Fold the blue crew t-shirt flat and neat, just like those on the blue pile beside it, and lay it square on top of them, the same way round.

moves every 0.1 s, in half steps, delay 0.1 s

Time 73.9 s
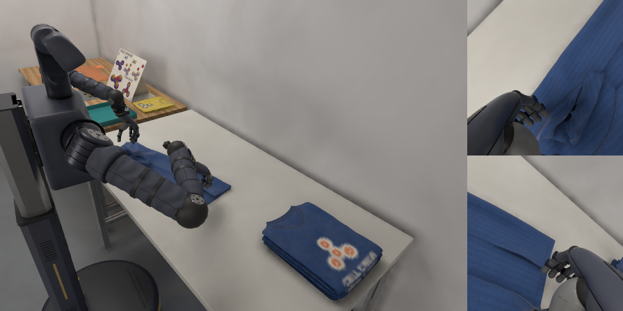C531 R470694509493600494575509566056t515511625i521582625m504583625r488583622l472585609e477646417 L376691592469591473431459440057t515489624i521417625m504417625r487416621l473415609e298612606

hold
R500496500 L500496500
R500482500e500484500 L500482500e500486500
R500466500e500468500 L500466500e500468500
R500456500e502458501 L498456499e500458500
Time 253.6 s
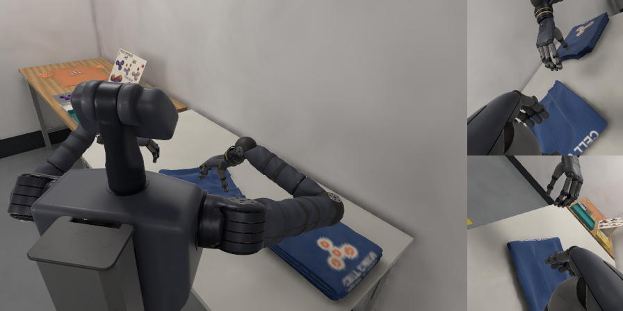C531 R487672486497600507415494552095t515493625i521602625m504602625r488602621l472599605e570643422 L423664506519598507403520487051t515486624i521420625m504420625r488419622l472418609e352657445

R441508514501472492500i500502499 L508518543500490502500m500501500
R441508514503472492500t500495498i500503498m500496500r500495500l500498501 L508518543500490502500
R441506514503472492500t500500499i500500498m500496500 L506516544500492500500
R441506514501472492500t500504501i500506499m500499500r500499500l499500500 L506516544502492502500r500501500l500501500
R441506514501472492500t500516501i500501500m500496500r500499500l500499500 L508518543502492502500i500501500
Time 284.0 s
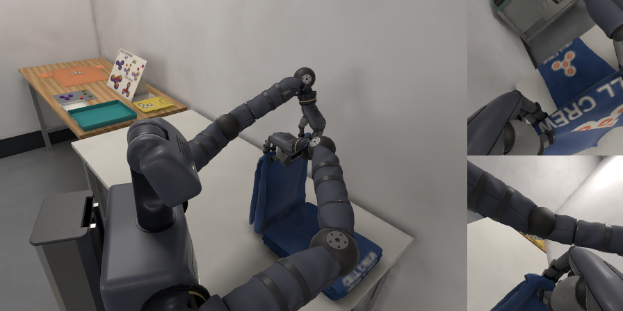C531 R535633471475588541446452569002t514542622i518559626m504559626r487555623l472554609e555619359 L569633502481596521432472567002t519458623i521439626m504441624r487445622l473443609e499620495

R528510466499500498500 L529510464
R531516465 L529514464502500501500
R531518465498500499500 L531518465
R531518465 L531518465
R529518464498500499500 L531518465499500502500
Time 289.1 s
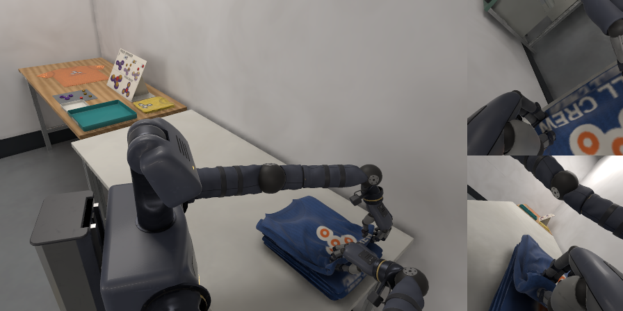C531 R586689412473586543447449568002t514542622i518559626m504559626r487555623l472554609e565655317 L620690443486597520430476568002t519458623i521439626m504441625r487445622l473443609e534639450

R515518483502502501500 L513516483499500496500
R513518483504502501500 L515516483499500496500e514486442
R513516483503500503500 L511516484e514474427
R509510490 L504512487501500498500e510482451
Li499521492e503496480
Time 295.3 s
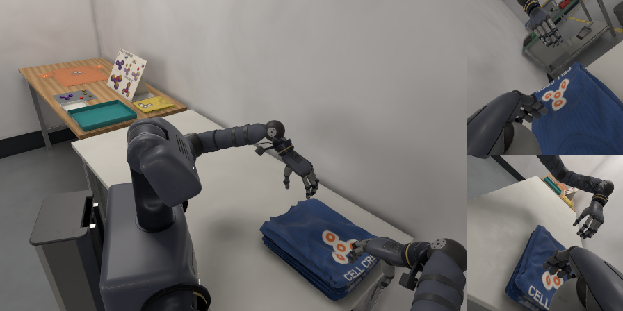C531 R595667389496599515439486578074t515502624i521591626m504591625r488592622l473592608e566632304 L560664471516599495429515569074t515498625i521409625m504408626r487408622l472407608e467646507

R503488490497500497500m500503500r500503500 L422496543496500499500
R503488488t500497500i500504500m500504500r500504500l500503499 L422496543t500503500i500496500m500497500r500497500l500497499
R503488488499500498500t500498500m500502500 L422496543498500499500
R505490489e499486496 L429496540498500499500
R502494492498500499500 L456496525498500499500
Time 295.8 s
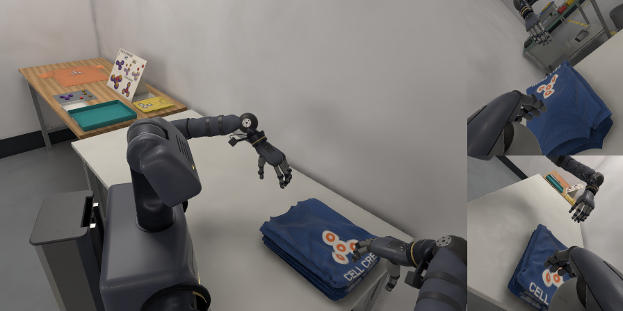C531 R596663386498599513439489579083t515498624i521596626m504596625r487596622l473596606e566630303 L539663483517598493429517569083t515502625i521404626m504405626r487404622l473404607e441635508

L485500508
R502500501
hold
hold
L498498499
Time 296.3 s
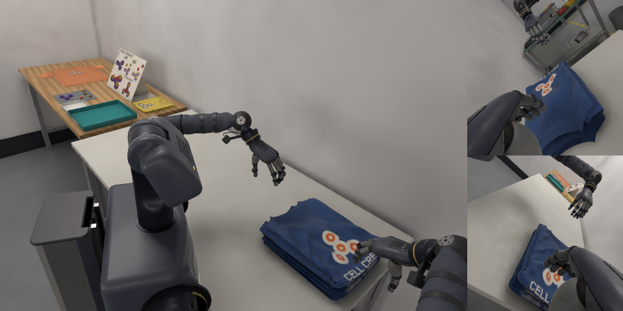C531 R597663385498599512439489579083t515498624i521596626m504596625r487597622l473597606e566628303 L536663485517598493429517569083t515502625i521404626m504404626r487404622l472404607e434630506

hold
hold
L500500500
hold
R498498499
hold
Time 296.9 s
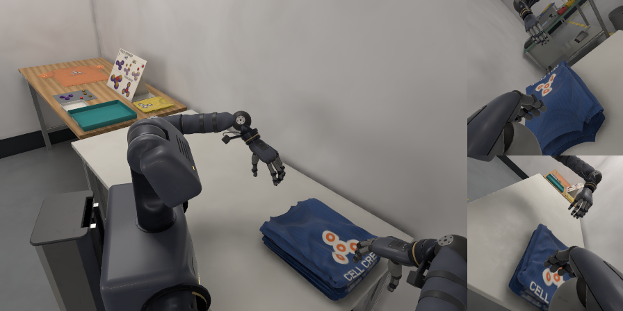C531 R596663385498599512439489579083t515498624i521596626m504596625r487597622l473597606e566628303 L535663485517598493429517569083t515502625i521404626m504404626r487404622l472404607e434630506

Rt505503501i500503499m500501500
R501500498t531519500i501513496m500509500r500504500l499501500
Rt553547488i503532485m500526497r499515497l497506497
Rt551571469i505538478m501540490r497534487l494511494
Rt519580455i504529480m501544479r496539480l490522484
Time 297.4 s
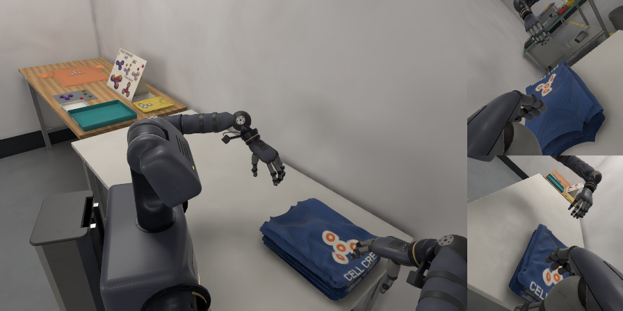C531 R596663385498599512439489579078t547516624i522611621m504607625r487602621l472598606e566628302 L535663485517598493429517569083t515502625i521404626m504404626r487404622l472404607e434630506

Rt487563460m501530480r497525485l490522480
Rt478535479i501506493m500514488r498511491l494513486
Rt490511493i501504495m500505495r499507493
Rt494504499
R502504507502506501500
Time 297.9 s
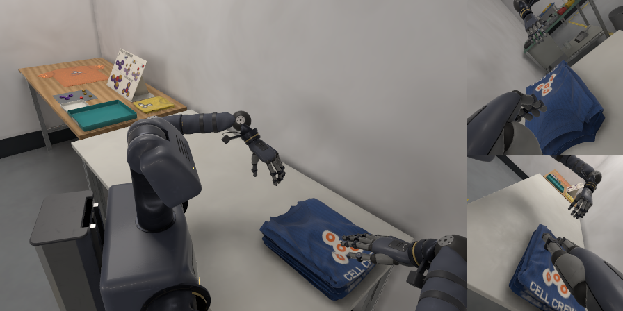C531 R596663385498599512439489579030t559602575i527642598m504653603r483642601l461620589e566628302 L535663485517598493429517569083t515502625i521404626m504404626r487404622l472404607e434630506

R507514521504518499500
R513520528506526500500
R512520530508530502500
R512520532508530502500
R512520532508528500500
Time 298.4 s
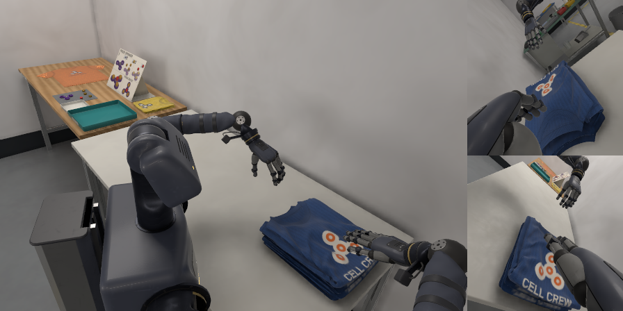C531 R599666390500599516454486588030t556604575i527643597m505654602r483645597l461620589e566631301 L535663485517598493429517569083t515502625i521404626m504404626r487404622l472404607e434630506

R512520532506528500500
R512522532506528500500e500504494
R512522532509528498500e499502496
R512520530509530498500
R512520530508530500500
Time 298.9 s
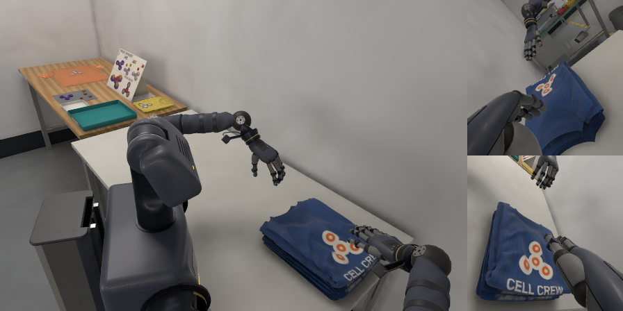C531 R602672400504598522479480596030t556604575i527643597m504653602r483645597l461620589e566633301 L535663485517598493429517569083t515502625i521404626m504404626r487404622l472404607e434630506

R512520532508528500500
R512522532506528500500
R512522532506530500500
R510520532508530500500
R510520532508528500500e503474519
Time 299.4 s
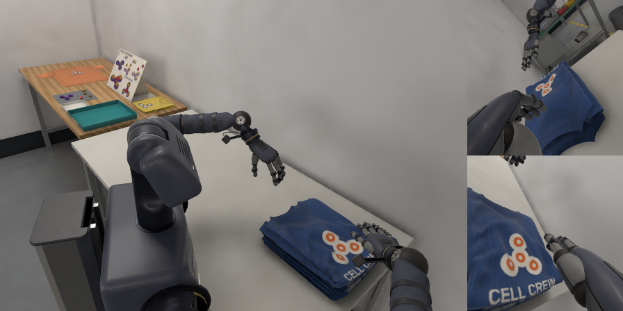C531 R606678409511596526506474596030t556604575i527643597m504653602r483645597l461620589e566633302 L535663485517598493429517569083t515502625i521404626m504404626r487404622l472404607e434630506

R512520532506528500500e504464530
R511520534506528500500
R510520532508528500500e502466538
R510520530508528500500e503494534
R510520532506528500500
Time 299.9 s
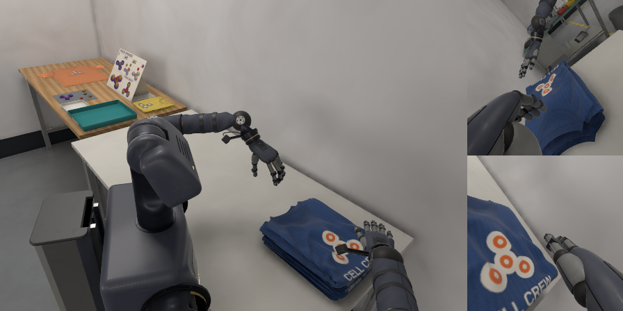C531 R609684418517594528531467589030t556604575i527643597m504653602r483645597l461620589e567625310 L535663485517598493429517569083t515502625i521404626m504404626r487404622l472404607e434630506

R512522532506528500500 L500498500
R514520533508530500500
R514520533508530500500
R514518533508530500500
R514520533506530500500
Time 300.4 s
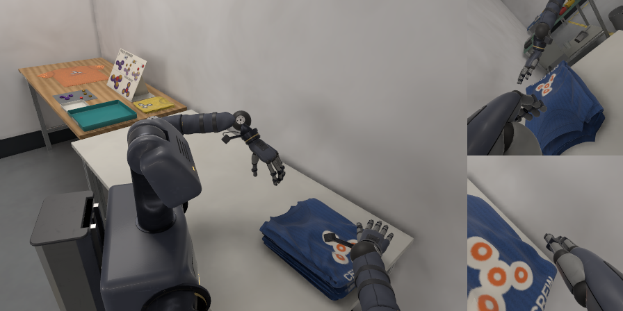C531 R612689427524593529554462575030t556604575i527643597m505653602r483645597l461620589e567638318 L535663485517598493429517569083t515502625i521404626m504404626r487404622l472404607e434630506

R510524525506524500500
R504532514502512499500
R501538502
R498538499e495518503
R501538498
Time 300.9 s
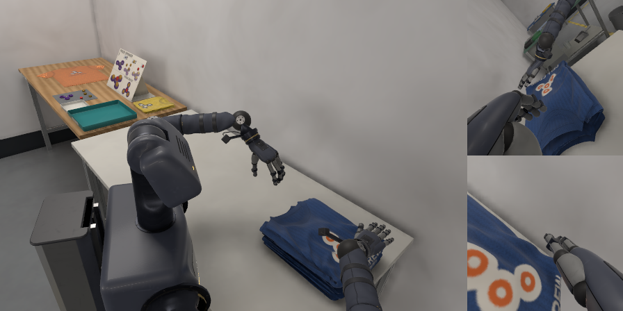C531 R615697432529592528566460564030t556604575i527643597m505653602r483645597l461620589e566650325 L535663485517598493429517569083t515502625i521404626m504404626r487404622l472404607e434630506

R500538500
R498540499
R500538500
R500532500
hold
